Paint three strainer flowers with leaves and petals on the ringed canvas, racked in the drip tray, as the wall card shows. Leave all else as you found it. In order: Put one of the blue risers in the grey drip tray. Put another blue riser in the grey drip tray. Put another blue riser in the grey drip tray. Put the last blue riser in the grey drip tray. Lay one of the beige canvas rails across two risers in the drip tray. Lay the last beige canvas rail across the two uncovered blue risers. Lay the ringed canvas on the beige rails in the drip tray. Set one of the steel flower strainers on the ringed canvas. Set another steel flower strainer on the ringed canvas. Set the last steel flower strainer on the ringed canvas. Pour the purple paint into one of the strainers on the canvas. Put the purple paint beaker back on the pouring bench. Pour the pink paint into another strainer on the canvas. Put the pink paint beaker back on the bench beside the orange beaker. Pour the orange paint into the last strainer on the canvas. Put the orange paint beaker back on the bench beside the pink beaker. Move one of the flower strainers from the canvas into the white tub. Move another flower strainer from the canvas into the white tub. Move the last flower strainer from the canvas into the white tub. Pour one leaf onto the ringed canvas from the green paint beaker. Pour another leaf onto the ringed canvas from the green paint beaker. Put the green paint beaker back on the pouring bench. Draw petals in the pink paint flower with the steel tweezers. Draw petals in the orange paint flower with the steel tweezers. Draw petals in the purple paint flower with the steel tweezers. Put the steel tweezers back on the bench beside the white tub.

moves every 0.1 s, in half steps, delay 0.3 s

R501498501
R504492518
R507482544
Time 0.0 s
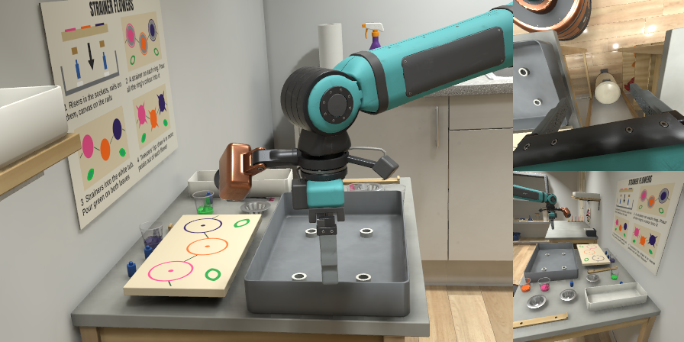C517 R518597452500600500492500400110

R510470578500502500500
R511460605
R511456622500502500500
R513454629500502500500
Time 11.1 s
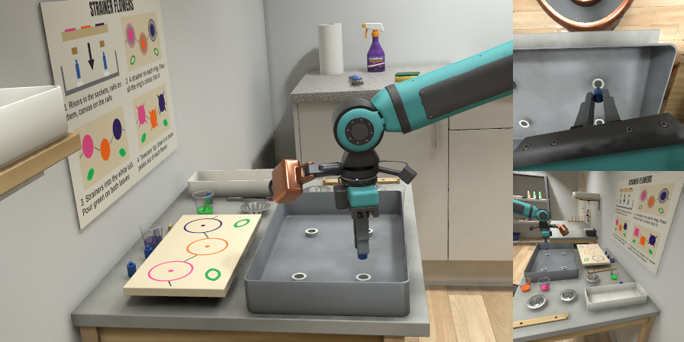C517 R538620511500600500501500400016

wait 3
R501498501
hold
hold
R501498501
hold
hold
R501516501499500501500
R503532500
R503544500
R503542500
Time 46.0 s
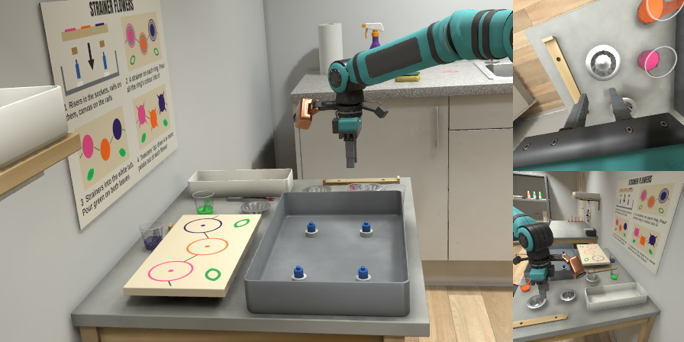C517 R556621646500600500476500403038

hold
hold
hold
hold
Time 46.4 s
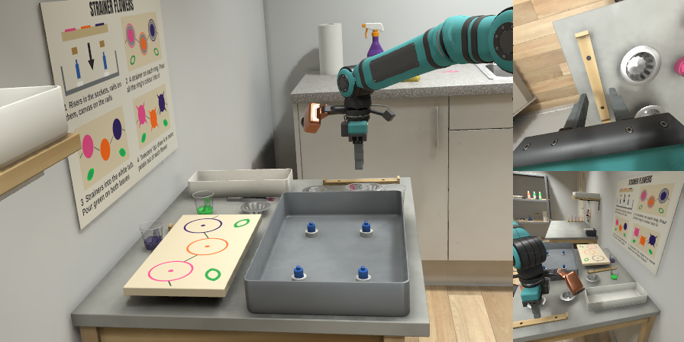C517 R561626658499600499481499402038

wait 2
R503512497
R501528496
R501542496
R501544496
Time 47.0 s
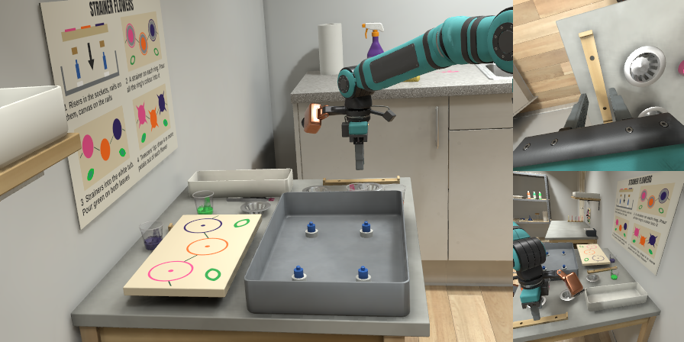C517 R561626658500600500481500402038

R501540496
R503534497
R501520499
hold
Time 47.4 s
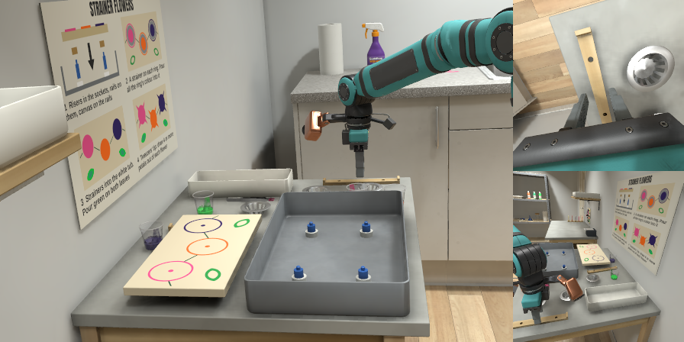C517 R561633657500600500481500402038

hold
hold
R503498497499500499461
hold
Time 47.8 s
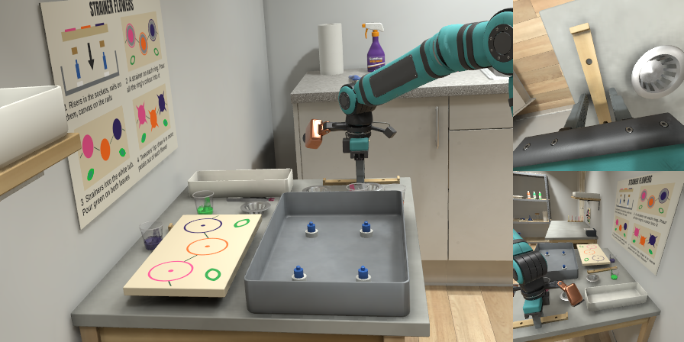C517 R561637657500600500481500402038

hold
hold
hold
hold
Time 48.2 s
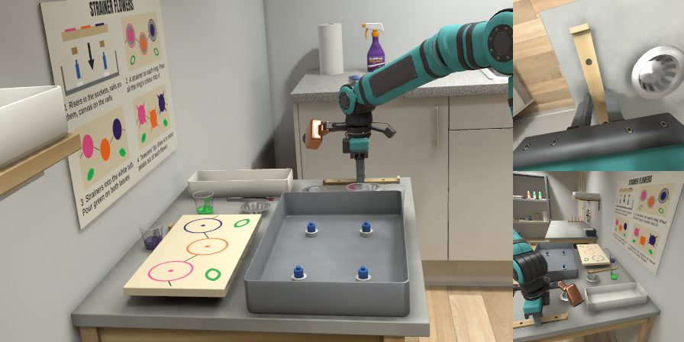C517 R562637657500600499481499402023

R497474489
R493448476
R484430442
R476426411
R467432388
R465436380
R465444377
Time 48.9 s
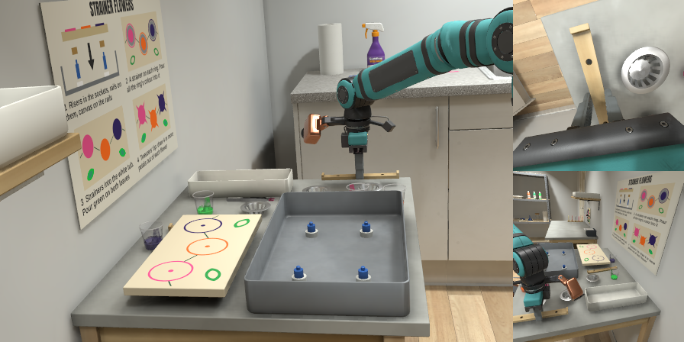C517 R560629652500600499481500402023

R465448374
R463458370
R462466369
R463480367
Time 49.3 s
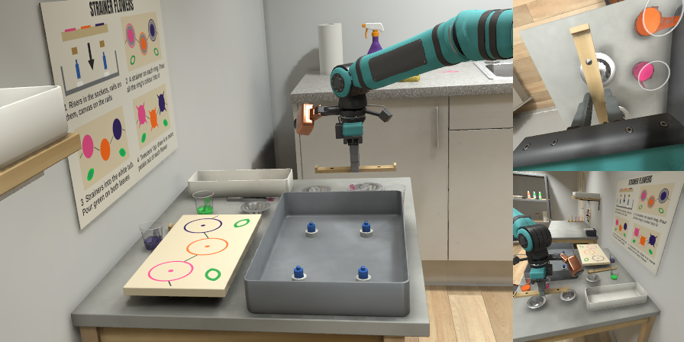C517 R553619631501600500481500402023

R462490366
R462504366
R462512366
R462520371
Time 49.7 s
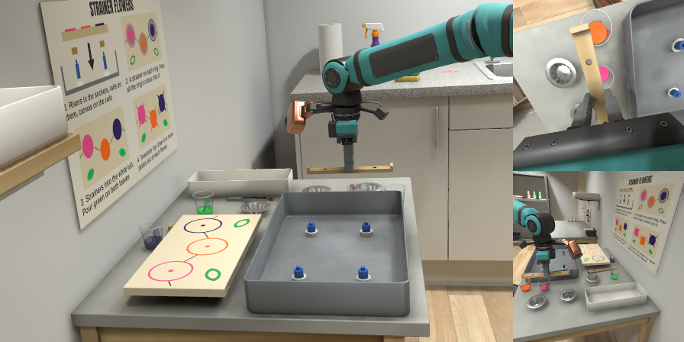C517 R547614609501600500481500402023

R465524377
R472522398
R479518422
R487512453
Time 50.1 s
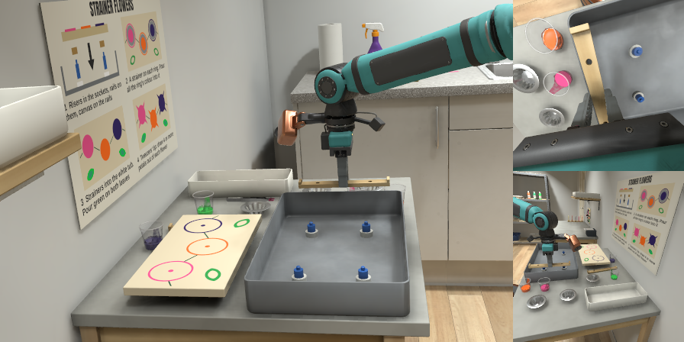C517 R540616586501600500481500402023

R493504479499502501500
hold
hold
hold
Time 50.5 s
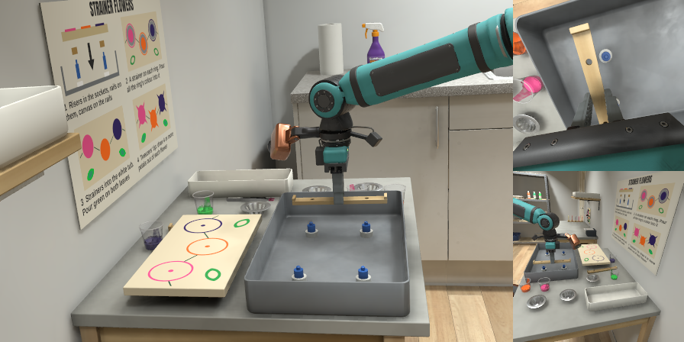C517 R536620574501600500481500402023

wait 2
R500504489
R499510479
R497514469
R497514469
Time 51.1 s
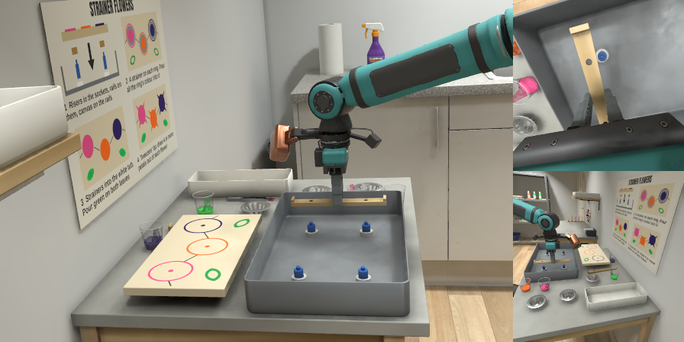C517 R536620573500600499480499402023

R497518477
R499522487
R500524497
R501522499
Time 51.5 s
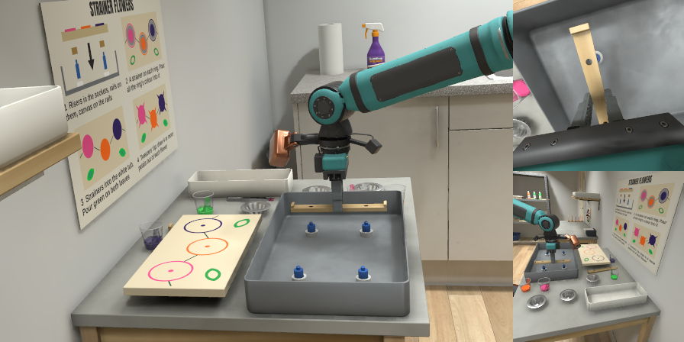C517 R535622569500600499480499402023

R501518499
R501516499
R501514499
R501512499
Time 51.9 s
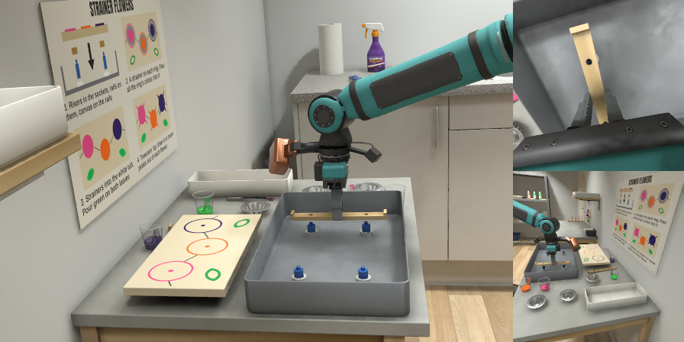C517 R535627568500600499480499402023

hold
R501502499
hold
hold
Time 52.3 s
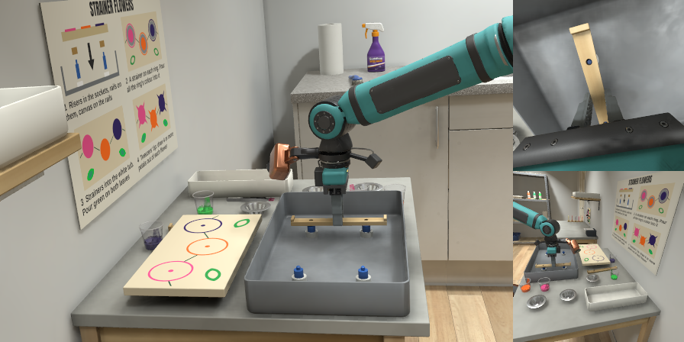C517 R535630568500600499480499402023

R501500499500500500517
hold
hold
hold
R503496500
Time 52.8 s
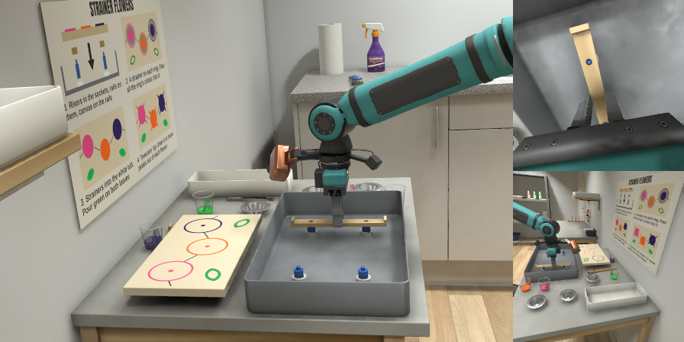C517 R535630568500600499480499402038

hold
hold
R501498499
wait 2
R494474503
R483450506500498503500
R455432520500496508500
R425430533500494514500
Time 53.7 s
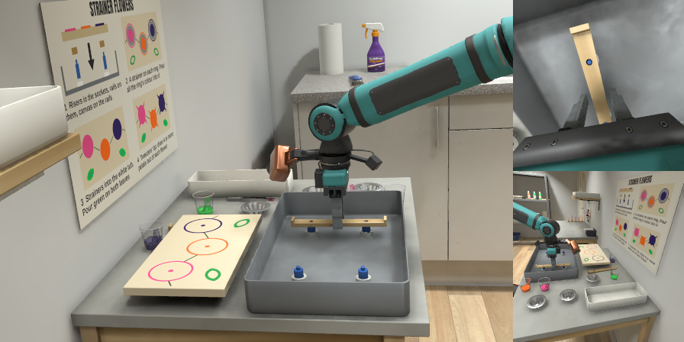C517 R535629568500600499480499402040

R402436544500494517500
R391442547500492517500
R387450548500492520500
R384462551500492520500
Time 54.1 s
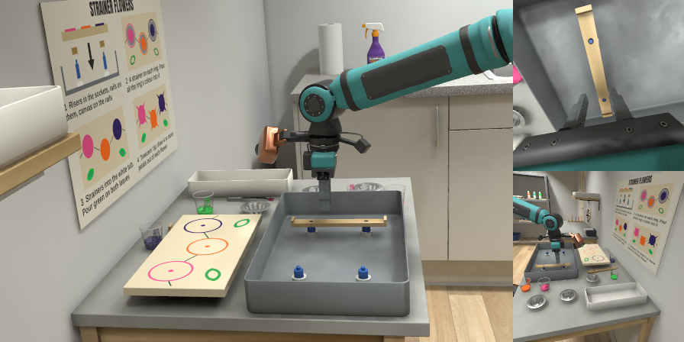C517 R524618573494600499483498401040

R381480554499492521500
R378496554499492521500
R380514552500492523500
R383528550501492521497
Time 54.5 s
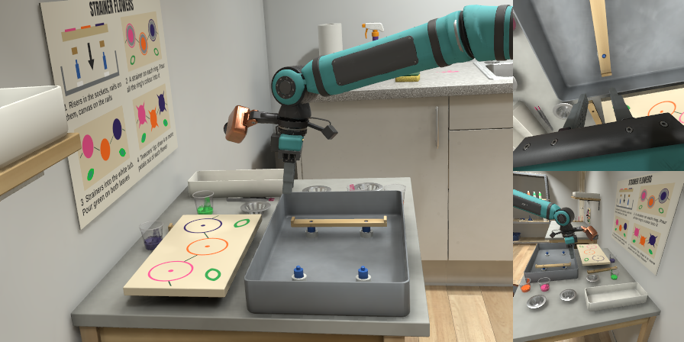C517 R503611582483599498488496401040

R390540545501492521500
R402548541501494518500
R431552530500496514500
R460548514
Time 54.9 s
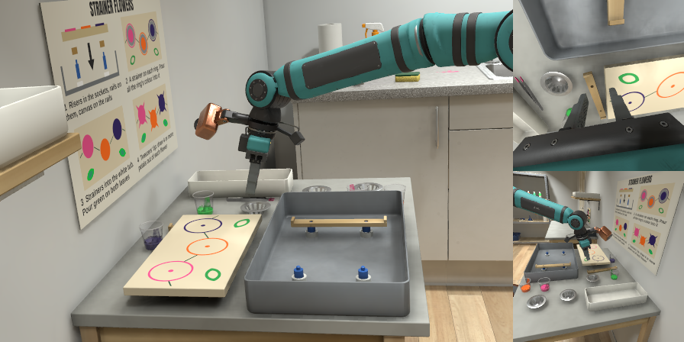C517 R483615591472596497494495400037

R484532504
hold
R501504499
hold
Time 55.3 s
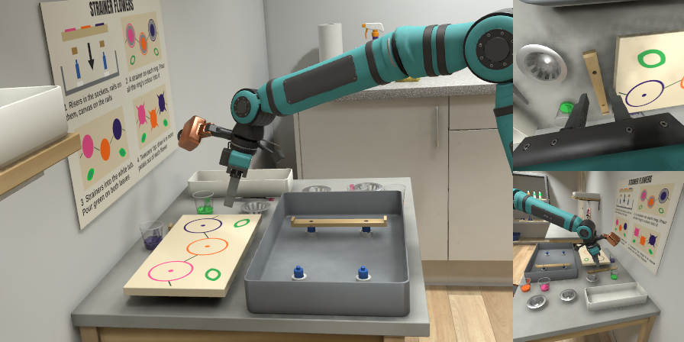C517 R473624595466594496496494400037

hold
hold
hold
R501512499
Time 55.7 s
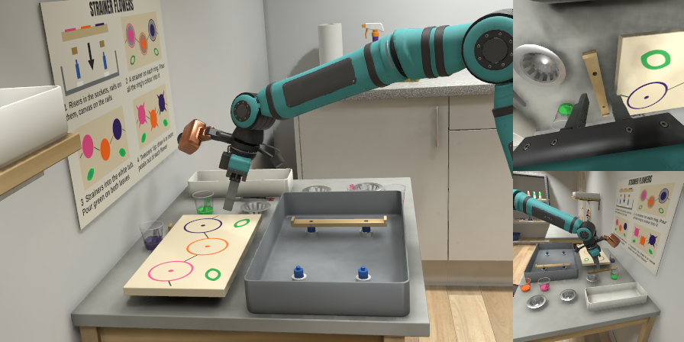C517 R473625595466594496496494400037

R501526499
R501540499
R501544499
R501540499
R503534497
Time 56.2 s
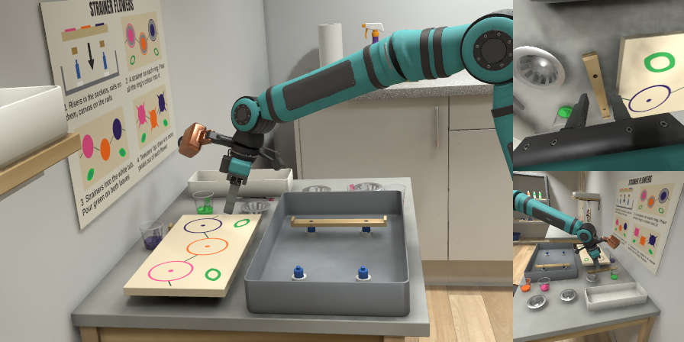C517 R473629595466594496496494400037

R503520497
hold
hold
hold
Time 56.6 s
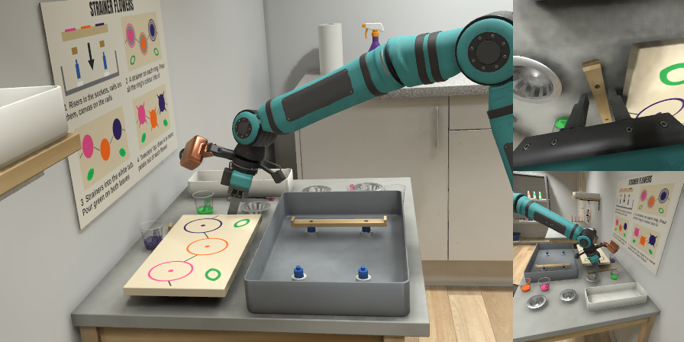C517 R473635595466594496496494400037

R501498499500498503463
hold
hold
R501496499500500500500
hold
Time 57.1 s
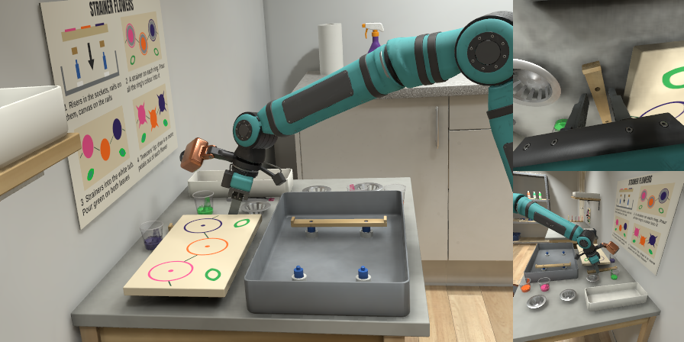C517 R473636595465594496496494400025

hold
R501470499
R503442497
R507408490
R517392477500502500500
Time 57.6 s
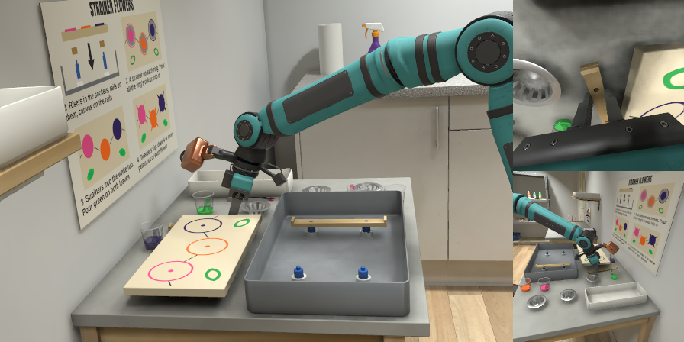C517 R473635595465594496497494400023

R534392458
R551404438500504500500
R566426419
R573442409500504500500
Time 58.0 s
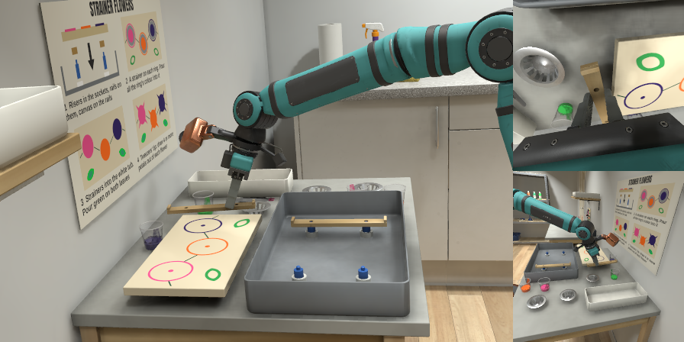C517 R475619592465594496496494400023

R578456402500504500500
R579462401500504500500
R581470400500504500500
R582476398500504500500
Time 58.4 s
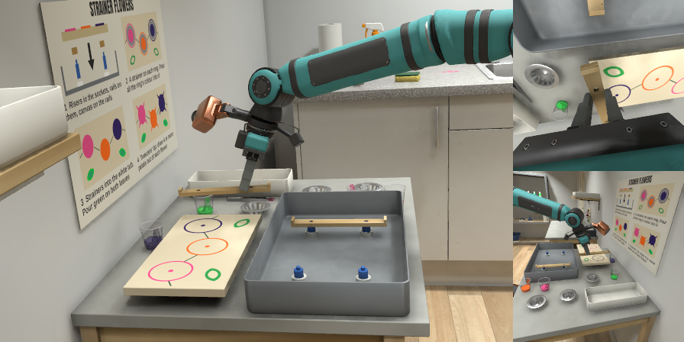C517 R487608578465594497494494400023

R583484397500504500500
R583490397500504500500
R583500400499506499500
R582508398
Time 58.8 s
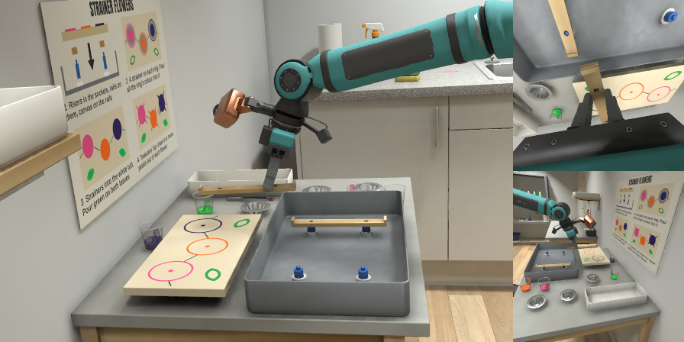C517 R501604560465593498491495401023

R583516400499504499500
R583520400499504501500
R582526401499504501500
R579532404500504500500
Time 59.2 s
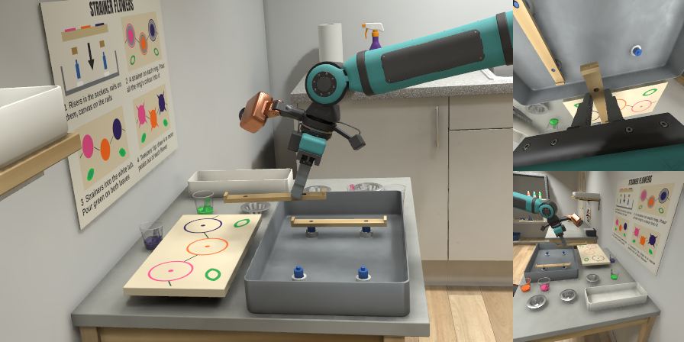C517 R515605543465594499488495401023

R575538408500504500500
R569542417500504500500
R551544438
R531544463
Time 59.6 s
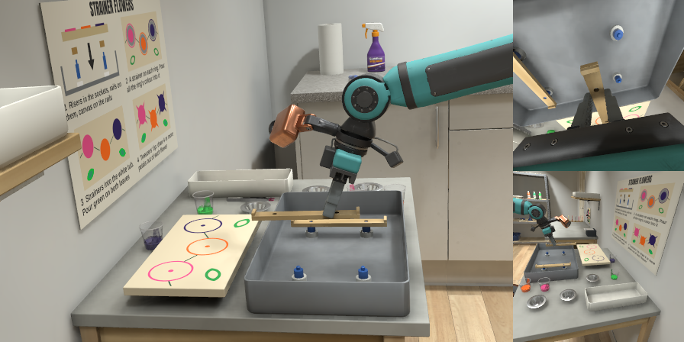C517 R529610526465594501485495401023

R513532484
R504516496
hold
hold
